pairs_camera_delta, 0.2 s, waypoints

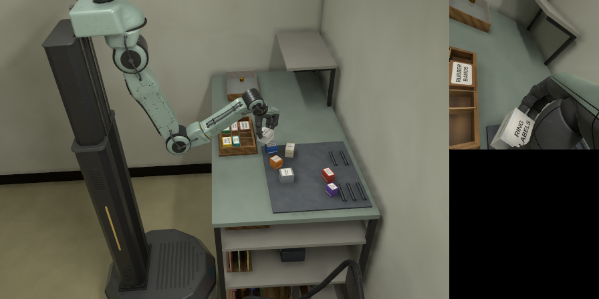R 183 -85 1813, 7 79 61, 59 -52 61, 57, tips 20 16 149, 31 92 150, 8 92 150, -14 51 68. Base. Camera 1178, -5 -79 -61

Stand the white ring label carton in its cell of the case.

position x=-60 y=-16 z=+26 rotation rx=-1.4 ry=-23.2 rz=-16.2 grip=-14 thumb thumb_x=+0 thumb_y=+8 thumb_z=-1 index index_x=-1 index_y=-3 index_z=+0 middle middle_x=+0 middle_y=-5 middle_z=-1 ring ring_x=+0 ring_y=-1 ring_z=+0 | base forward=+0 left=+0 turn_left=+0.0
